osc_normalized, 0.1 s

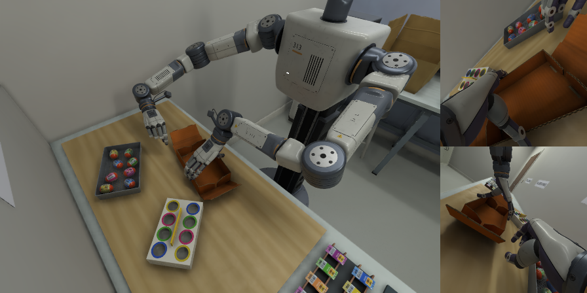R 587 -260 74, 5 43 -90, 12 89 43, 14, tips 15 26 124, 15 68 126, 7 43 74, -10 41 66, -21 39 60. L 516 -64 46, -4 0 -100, -100 8 4, 96, tips 16 36 107, 21 -125 111, 4 -124 113, -12 -123 111, -29 -117 92. Base. Camera 790 381 688, -43 -55 -71, -80 60 2

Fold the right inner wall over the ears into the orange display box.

[-0.085, -0.076, -0.015, 0.062, -0.004, -0.002, 0.70, 0.000, 0.000, 0.000, 0.000, 0.000, 0.000, 0.000, 0.000, 0.000, 0.000, 0.000, 0.000, 0.000, 0.000, 0.000, 0.000, 0.000, 0.000, 0.000, 0.000, 0.000, -1.00, 0.000, 0.000, 0.000, 0.000, 0.000, 0.000, 0.000, 0.000, 0.000, 0.000, 0.000, 0.000, 0.000, 0.000, 0.000, 0.000, 0.000, 0.000]
